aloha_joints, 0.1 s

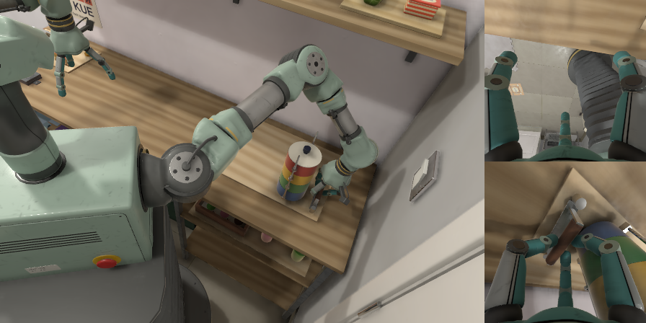R joints 113 47 115 95 56 70 -27, 180 -648 61, 16 14 -98, 56 80 21, 22, tips 0 -21 145, 15 10 145, -15 10 144. L joints 111 19 -96 88 -107 112 -58, 506 60 299, 0 0 -100, 0 -100 0, 142, tips 0 82 147, 71 -41 147, -71 -41 147. Torso joints 371. Base. Camera -298 -219 854, 61 -19 -77, -18 -98 10
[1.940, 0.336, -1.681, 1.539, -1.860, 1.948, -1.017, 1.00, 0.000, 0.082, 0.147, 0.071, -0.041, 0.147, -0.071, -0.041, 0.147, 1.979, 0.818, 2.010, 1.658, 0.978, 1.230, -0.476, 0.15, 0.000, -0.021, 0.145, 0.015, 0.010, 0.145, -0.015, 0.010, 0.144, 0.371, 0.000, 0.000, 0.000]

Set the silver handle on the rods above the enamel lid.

[1.940, 0.336, -1.681, 1.539, -1.860, 1.948, -1.017, 1.00, 0.000, 0.082, 0.147, 0.071, -0.041, 0.147, -0.071, -0.041, 0.147, 1.992, 0.811, 1.991, 1.661, 0.966, 1.242, -0.476, 0.04, 0.000, -0.011, 0.142, 0.007, 0.004, 0.140, -0.008, 0.005, 0.140, 0.371, 0.000, 0.000, 0.000]
